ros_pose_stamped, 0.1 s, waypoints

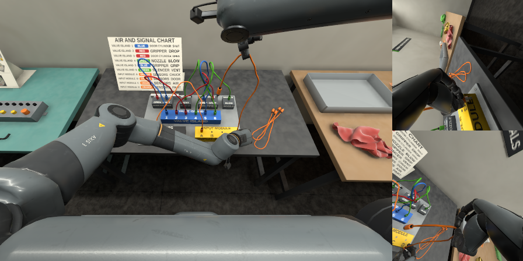R 537 -143 463, -9 -33 -94, 96 -27 1, 0, tips 18 36 108, 24 52 110, 6 45 63, -14 43 56. L 486 -196 81, 61 6 -79, -16 98 -6, 2, tips 17 -38 124, 24 -52 124, 6 -60 125, -13 -52 121. Base. Head 0 57. Camera 120 0 714, 54 0 -84, 0 -100 0
right_pose: {position: {x: 0.5366, y: -0.1433, z: 0.4633}, orientation: {x: 0.786, y: 0.593, z: -0.135, w: 0.108}}
right_gripper: {position: 0.0000}
right_thumb: {thumb_x: 0.0177, thumb_y: 0.0361, thumb_z: 0.1079}
right_index: {index_x: 0.0243, index_y: 0.0516, index_z: 0.1098}
right_middle: {middle_x: 0.0056, middle_y: 0.0451, middle_z: 0.0632}
right_ring: {ring_x: -0.0136, ring_y: 0.0428, ring_z: 0.0561}
left_pose: {position: {x: 0.4856, y: -0.1960, z: 0.0809}, orientation: {x: -0.087, y: 0.941, z: 0.000, w: 0.326}}
left_gripper: {position: 0.0019}
left_thumb: {thumb_x: 0.0172, thumb_y: -0.0376, thumb_z: 0.1235}
left_index: {index_x: 0.0240, index_y: -0.0523, index_z: 0.1241}
left_middle: {middle_x: 0.0056, middle_y: -0.0596, middle_z: 0.1246}
left_ring: {ring_x: -0.0130, ring_y: -0.0524, ring_z: 0.1214}
base: {forward: 0.0000, left: 0.0000, turn_left: 0.000}
head: {pan: -0.001, tilt: 0.999}

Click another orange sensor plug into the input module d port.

right_pose: {position: {x: 0.5365, y: -0.1435, z: 0.4625}, orientation: {x: 0.781, y: 0.599, z: -0.137, w: 0.108}}
right_gripper: {position: 0.0001}
right_thumb: {thumb_x: 0.0177, thumb_y: 0.0429, thumb_z: 0.1053}
right_index: {index_x: 0.0233, index_y: 0.0449, index_z: 0.1059}
right_middle: {middle_x: 0.0056, middle_y: 0.0449, middle_z: 0.0639}
right_ring: {ring_x: -0.0133, ring_y: 0.0417, ring_z: 0.0571}
left_pose: {position: {x: 0.4861, y: -0.1958, z: 0.0807}, orientation: {x: -0.087, y: 0.941, z: 0.001, w: 0.326}}
left_gripper: {position: 0.0000}
left_thumb: {thumb_x: 0.0170, thumb_y: -0.0444, thumb_z: 0.1213}
left_index: {index_x: 0.0241, index_y: -0.0525, index_z: 0.1231}
left_middle: {middle_x: 0.0056, middle_y: -0.0574, middle_z: 0.1239}
left_ring: {ring_x: -0.0135, ring_y: -0.0516, ring_z: 0.1212}
